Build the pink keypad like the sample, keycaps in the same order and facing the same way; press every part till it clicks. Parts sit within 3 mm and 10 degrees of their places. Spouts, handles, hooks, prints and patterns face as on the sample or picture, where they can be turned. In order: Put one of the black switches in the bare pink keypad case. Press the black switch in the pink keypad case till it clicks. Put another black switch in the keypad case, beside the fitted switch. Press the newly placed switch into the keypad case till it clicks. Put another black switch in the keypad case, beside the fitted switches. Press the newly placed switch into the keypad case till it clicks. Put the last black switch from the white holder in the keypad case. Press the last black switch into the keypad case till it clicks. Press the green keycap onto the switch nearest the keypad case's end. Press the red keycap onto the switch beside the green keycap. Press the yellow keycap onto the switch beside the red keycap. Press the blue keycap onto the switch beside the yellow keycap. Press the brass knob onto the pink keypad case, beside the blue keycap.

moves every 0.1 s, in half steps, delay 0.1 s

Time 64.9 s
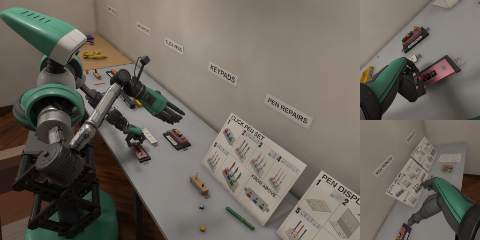C533 R501627471550560563566520428096t515488623i521606624m504606625r487607622l472604602e421631390 L457721528499600497416497446006t517469607i518440608m507455563r490458556l478458551e393693588

hold
hold
L498506501497498504500t500489494i503512493m500501501r500499501l500501501
L498510501495494509500t501482489i504519487
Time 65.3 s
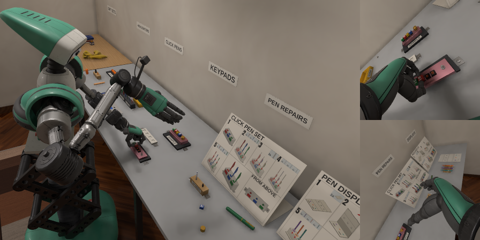C533 R501627471550560563566520428096t515488623i521606624m504606625r487607622l472604602e421631390 L457722528499600497416497446006t517469607i518440608m507455563r490458556l478458551e393693588

L497514499495496512500t501479486i504521485
L499520498493498512500t503477486i503522486r500500499
L497524499495500512500m500499499l501499499
L496526500495500509500
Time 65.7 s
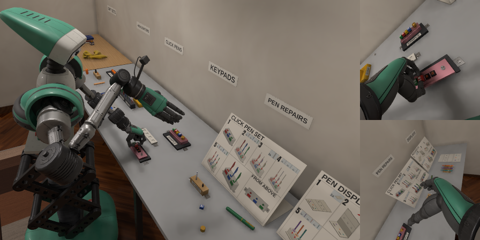C533 R501627471550559563566520428096t515488623i521606624m504606625r487607622l472604602e421631390 L457722528493599492417490445005t516468607i519440607m507456564r490457557l478459552e392694587

L496526500
hold
hold
L495510498507500492500t502487493i502512494
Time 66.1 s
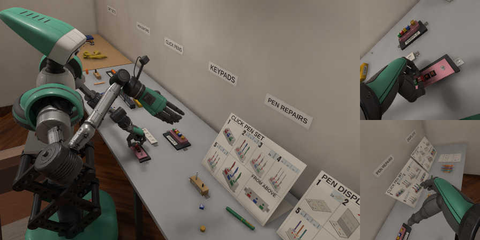C533 R500627471550559563566520428096t515488623i521606624m504606625r487607622l472604602e421631390 L457722528490599490418486445006t516469607i518441607m507455563r490457556l478458551e392694586

L495498498514500482500t500499500i500501500
L495494498513500485500t500501500i500499500
L496492500t500502500
L496484500t500503500i500498499
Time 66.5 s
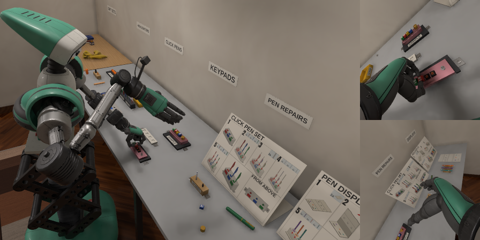C533 R501627471550560563566520428096t515488623i521606624m504606625r487607622l472604602e421631390 L457722528498600496417496444006t516469608i518440608m507455563r490457556l478458551e393694587

L501474502t500504500i499495500m500501502r500501502l500501501e517488503
L512472512t500506499i499491500m500501505r500503503e520484508
L525476528t501504499m500500506r500502506l501502505e517484516
L534480555m500500506r500501504l500501503e508482534
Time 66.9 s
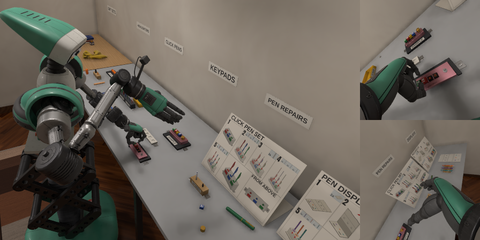C533 R501627471550559563566520428096t515488623i521606624m504606625r487607622l472604602e421630390 L458717529499600497417497444013t516474607i518435607m507456565r490459558l478459552e395692587

L537480580m500500506r500500503l500502506
L534484597m500501505r500500502l500501504
L527488605502500499500r500500502l501501504
L521490608r500500502
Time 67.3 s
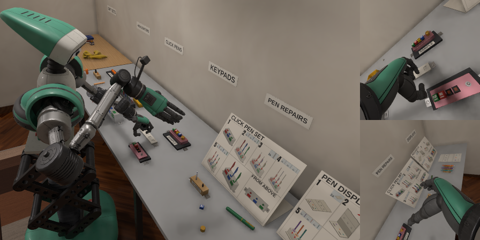C533 R501627471550559563566520428096t515488623i521606624m504606625r487607622l472604602e421631390 L466713544498600497417497444017t517476607i517431607m507456573r490460562l478461558e393689596

L518492609r500500502e471468563
L513494609r500500502
L512496610
L508498612
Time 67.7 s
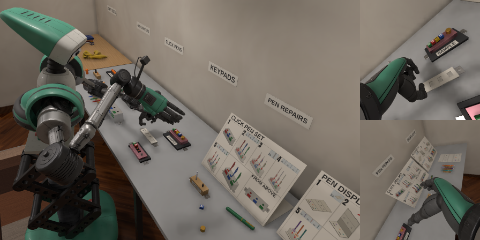C533 R501627471550559563566520428096t515488623i521606624m504606625r487607622l472604602e421631390 L470711567499600497417497444017t517476607i517431607m506456574r490460565l479461559e386683610

L506500613
L505500611503500501500
L505500611e475464535
L504502612
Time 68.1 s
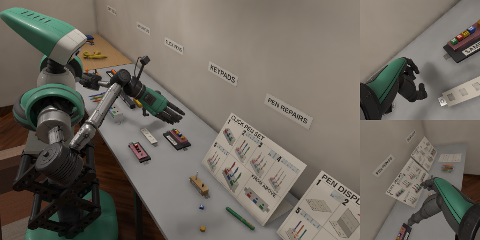C533 R501627471550559563566520428096t515488623i521606624m504606625r487607622l472604602e421631390 L472710590498600498417498444017t517476607i517431607m506456574r490460566l479461559e376676620

L500502614
L496504611
L496504611
L496506611
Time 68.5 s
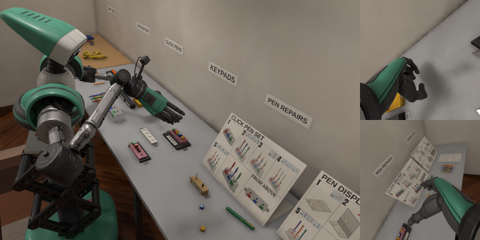C533 R501627471550559563566520428096t515488623i521606624m504606625r487607622l472604602e421631390 L472710613498600498417498444017t517476607i517431607m506456574r490460566l479461559e368668627

L495506612
L492506611
L490510612502498499500
L488510613
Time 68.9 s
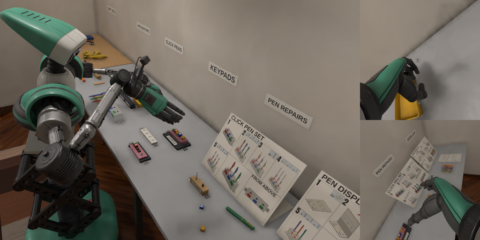C533 R501627471550560563566520428096t515488623i521606624m504606625r487607622l472604602e421631390 L472711636498600498417498444017t517476607i517431607m506456574r490460566l479461559e364662630

L487512609502500499500
L482514609e524500499
L479516608
L475518608
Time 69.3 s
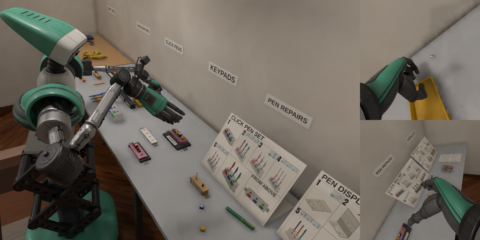C533 R501627471550560563566520428096t515488623i521606624m504606625r487607622l472604602e421631390 L470713659499600499417498444017t517476607i517431607m506456574r490460566l479461559e363660631

L470524602
L460532591
L453538572
L453538541
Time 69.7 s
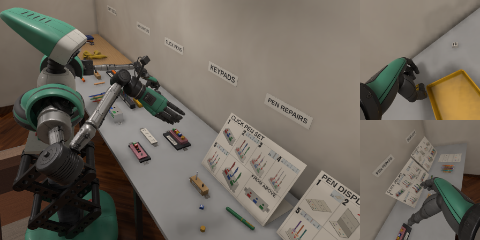C533 R501627471550559563566520428096t515488623i521606624m504606625r487607622l472604602e421631390 L464717681499600499417498444017t517476607i517431607m506456574r490460566l479461559e365660631

L460530513
L473516500
hold
hold
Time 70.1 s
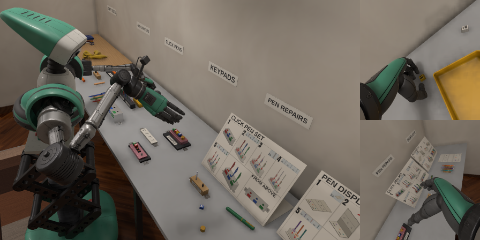C533 R501627471550560563566520428096t515488623i521606624m504606625r487607622l472604602e421631390 L457723686499600499417499444017t517476607i517431607m506456574r490460566l479461559e362660631

L495502498
hold
hold
L494502496
hold
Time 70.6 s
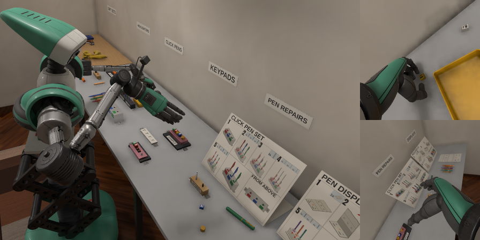C533 R501627471550560563566520428096t515488623i521606624m504606625r487607622l472604602e421631390 L457724686499600499417499444017t517476607i517431607m506456574r490460566l479461559e362660631

hold
hold
L499504503502498499500
L504508505
L506510504
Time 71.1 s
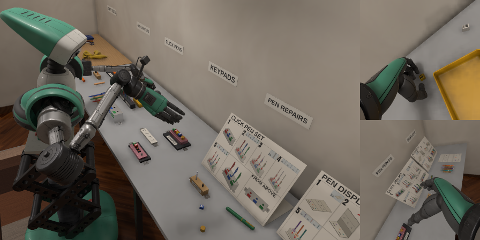C533 R501627471550559563566520428096t515488623i521606624m504606625r487607622l472604602e421631390 L457724687499600500417499444017t517476607i517431607m506456574r490460566l479461559e362661631

L504508503502498499500
L500506500
hold
hold
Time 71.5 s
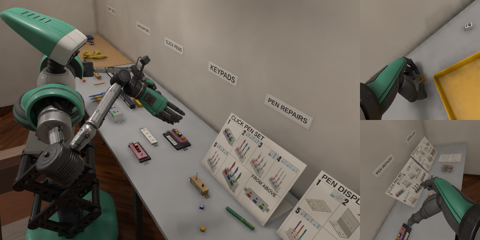C533 R501627471550560563566520428096t515488623i521606624m504606625r487607622l472604602e421631390 L459726688499600500418500443017t517476607i517431607m506456574r490460566l479461559e365662630

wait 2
L495506498t501497500i500502501
L495512498t501495500i500504501
Li501505500
Lt500497500i500505500
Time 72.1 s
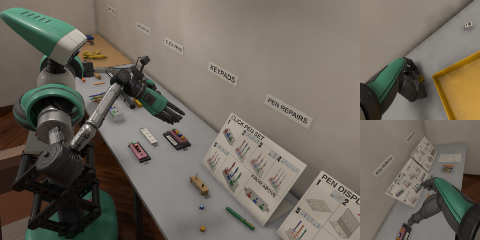C533 R501627471550560563566520428096t515488623i521606624m504606625r487607622l472604602e421631390 L459727688499600500418500443014t517474607i517432608m506456574r490460566l479461559e365663630

Li501505500
Lt500498500i501505500
Lt500498500i501505500
Lt500497500i500505500
